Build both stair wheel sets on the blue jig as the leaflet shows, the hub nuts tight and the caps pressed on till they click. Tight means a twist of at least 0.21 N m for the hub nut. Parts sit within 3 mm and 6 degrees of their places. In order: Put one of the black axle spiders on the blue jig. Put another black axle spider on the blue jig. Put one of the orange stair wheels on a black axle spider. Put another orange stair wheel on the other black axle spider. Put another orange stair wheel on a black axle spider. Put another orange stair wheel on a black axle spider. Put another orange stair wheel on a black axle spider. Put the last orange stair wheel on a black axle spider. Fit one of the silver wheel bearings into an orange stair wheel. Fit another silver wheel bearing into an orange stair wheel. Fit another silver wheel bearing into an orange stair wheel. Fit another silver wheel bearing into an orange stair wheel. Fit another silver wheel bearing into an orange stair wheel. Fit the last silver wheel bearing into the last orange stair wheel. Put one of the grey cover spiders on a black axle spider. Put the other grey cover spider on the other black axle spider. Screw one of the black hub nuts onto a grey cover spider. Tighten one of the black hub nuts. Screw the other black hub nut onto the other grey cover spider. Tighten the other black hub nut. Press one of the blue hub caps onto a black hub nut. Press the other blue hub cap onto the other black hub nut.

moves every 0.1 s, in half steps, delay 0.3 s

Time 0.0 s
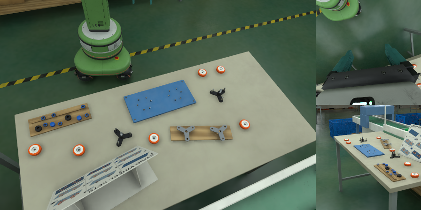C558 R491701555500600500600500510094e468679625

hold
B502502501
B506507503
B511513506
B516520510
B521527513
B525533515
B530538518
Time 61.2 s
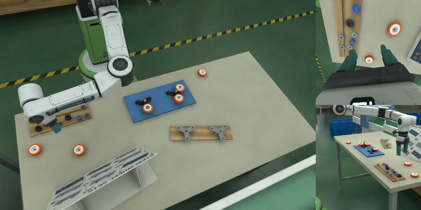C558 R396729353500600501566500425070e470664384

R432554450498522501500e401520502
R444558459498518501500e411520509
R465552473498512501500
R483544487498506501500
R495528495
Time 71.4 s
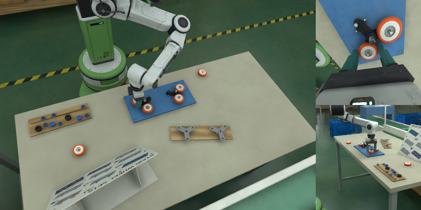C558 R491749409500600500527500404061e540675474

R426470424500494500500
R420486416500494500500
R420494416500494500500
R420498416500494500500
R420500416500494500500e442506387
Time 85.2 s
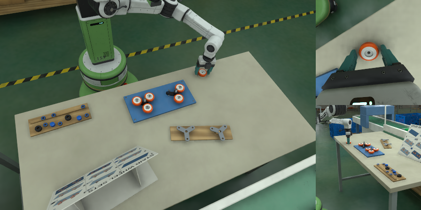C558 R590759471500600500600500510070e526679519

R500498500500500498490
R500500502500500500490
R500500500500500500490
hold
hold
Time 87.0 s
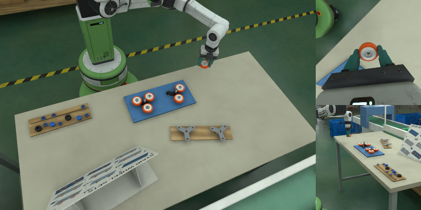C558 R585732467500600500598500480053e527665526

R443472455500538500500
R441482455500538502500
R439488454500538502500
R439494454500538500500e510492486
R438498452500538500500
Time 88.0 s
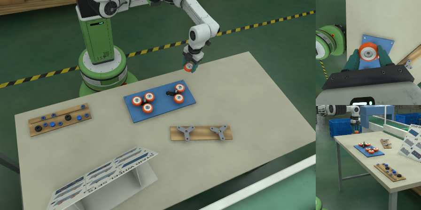C558 R555722444500600500562500421053e529660522

R431522448500536500500
R434536451500534502500
R455542466500524502500
R479542485500514500500
R495530497
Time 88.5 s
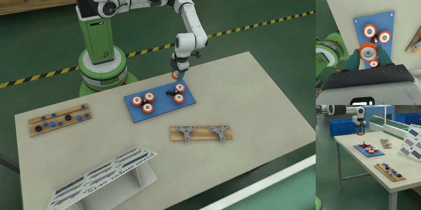C558 R537727430500600500533500406053e534663512

R498516500
R500506500
hold
hold
R500500500
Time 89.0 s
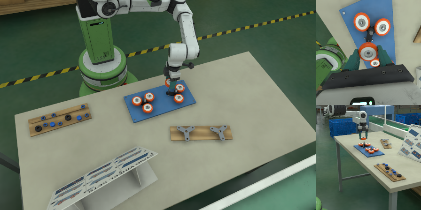C558 R535733428500600500527500404053e535667510

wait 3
R500512500
R500524500
R500538500
R500546500e497518497
R500542500
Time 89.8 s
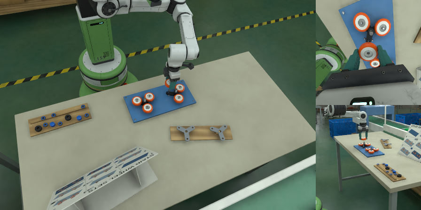C558 R535736428500600500527500404053e534669510

R500534500
R500526500
R500520500
R500522500
R500530500
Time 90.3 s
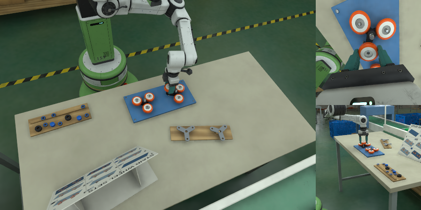C558 R535746428500600500527500404053e533674509

R500530500
R500524500
R500512500
hold
hold
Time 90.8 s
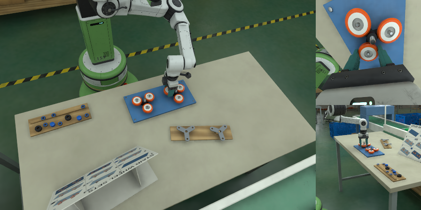C558 R535753428500600500527500404053e532678509

R500500502500500500515
R500500502500500500508
hold
hold
hold
hold
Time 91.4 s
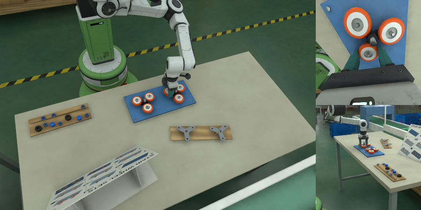C558 R535754428500600500527500404065e532678509

hold
hold
R500488500
R500468500
R494442499500500500472
R483420496500498500500
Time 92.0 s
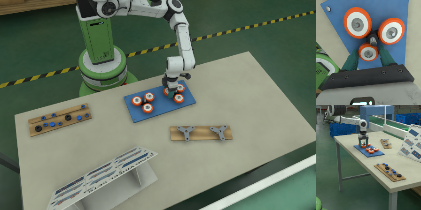C558 R535753428500600500527500404061e532678509

R457422489
R424446481500496500500
R399470475500494500500e514500458
R391484473500494500500e516508444
R389492473502494500500
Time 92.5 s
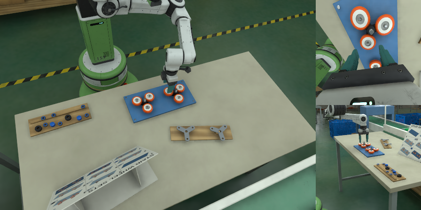C558 R529737426500600500528500404055e535671508

R389498473500494502500
R389500473500492502500
R389500475500492500500
R387500472500492500500
R389500473500492500500
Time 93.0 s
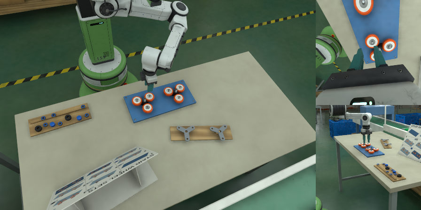C558 R500734419500600500534500406033e538676490

R389500473501492502500e485520371
R389500473501494502500e479504361
R389498475500494500500e468494354
R389498475500492500500e454496355
R389500473500492500500e439504363
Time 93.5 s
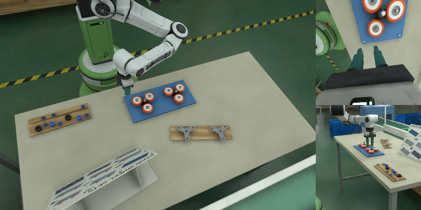C558 R471734411500600500541500409033e536683457

R389502473500492502500e429496369
R389506475500492502500e419498379
R391512473500494500500
R399528475500494500500
R413546478500494502500
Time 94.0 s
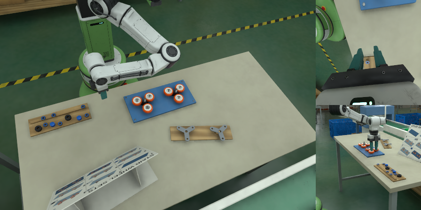C558 R442735404500600500547500412033e519682420

R438556485
R467556492498498501500
R490542498
R500522500
R502506500500500500500
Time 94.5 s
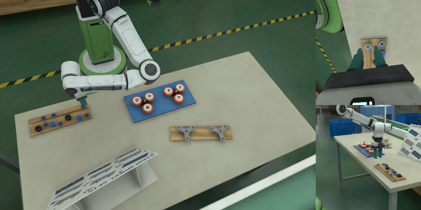C558 R420745398500600501551501414033e502692408

hold
R500500500
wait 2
R500510500
R501520502
R501526502
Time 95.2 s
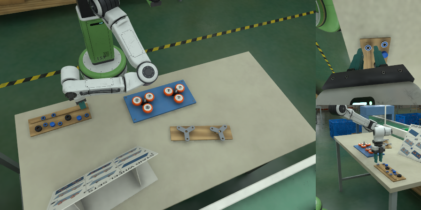C558 R420749398500600500551500414033e502693409

R501524502500500500467
R500516500
hold
hold
R500500500
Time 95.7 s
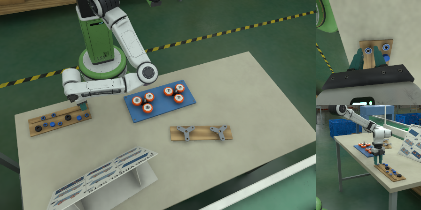C558 R420755398500600500551500414033e502695411

hold
hold
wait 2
R500480500
R502456500e505476489
R509428504e512462484
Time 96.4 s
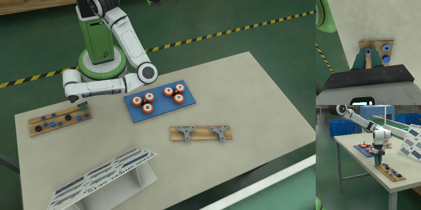C558 R420755398500600500551500414021e502696411

R521412507
R543408511e539450501
R562416515e561424511
R581436522e580424536
R595458525e588444567
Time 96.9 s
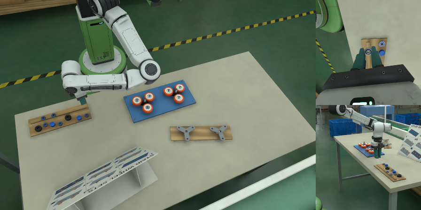C558 R425737399500600500551500414021e506686409

R602476527
R606490528
R606498528
R606500528
R606498528
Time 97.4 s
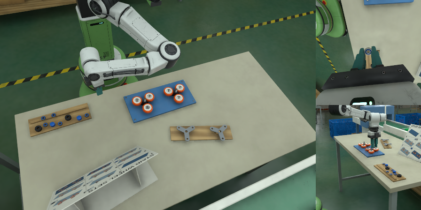C558 R449727406500600500551500414021e529673428

R608498529
R608500529e535462643
R606500528e518468634
R606500528e506484633
R608498529e494496626
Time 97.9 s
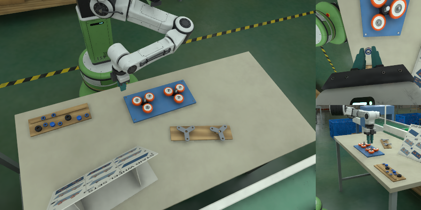C558 R480727415500600500551500414021e542666465

R608498529e486498614
R606500528e482494597
R606500528e481488584
R606500528e482480572
R606500528
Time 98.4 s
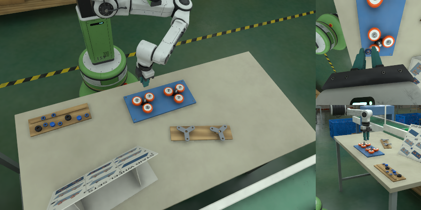C558 R508727423500600500551500414021e540663497

R607500526
R607504526
R604510528
R597524526
R585536523e493512511
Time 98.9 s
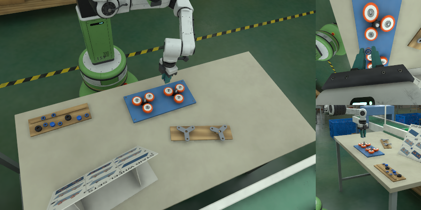C558 R534727430500600500551501414021e535660512

R554544515e497514503
R525542506
R506532501
R500516500
R498506500
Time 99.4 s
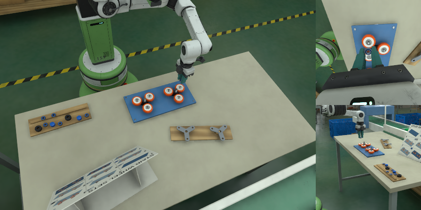C558 R552736435500600500551500414021e534664514

hold
R500500500
hold
hold
R498500500
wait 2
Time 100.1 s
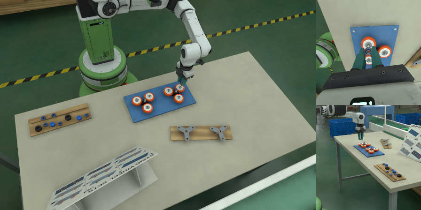C558 R552739435500600500551500414021e533665514

hold
R500512500
R500524500
R500532500
R498530500
R498526500
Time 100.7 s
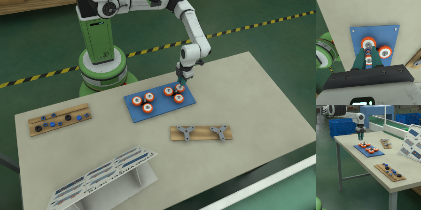C558 R552741435500600500551500414021e533666514

R500522500
R500522500
R500522500
R500514500
hold
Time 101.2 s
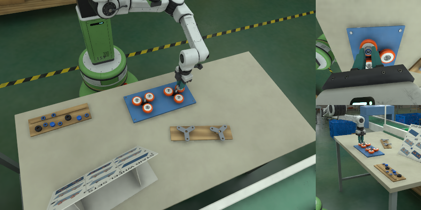C558 R551748435500600500551500414021e533671513

hold
R498502500500500500515
R498502500500500500508
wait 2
R500502502
hold
